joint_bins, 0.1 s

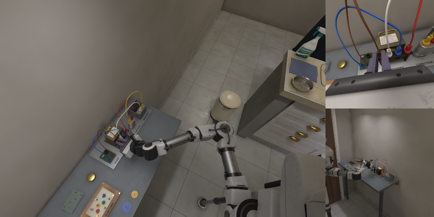R joints 72 92 -91 116 40 -56 67, 855 -123 111, 84 -8 -54, -9 -100 0, 10. Torso joints 609. Base. Camera 575 115 960, 15 -53 -84, -92 -38 7

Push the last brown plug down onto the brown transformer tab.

129 128 128 129 129 128 128 47 129 128 128 128
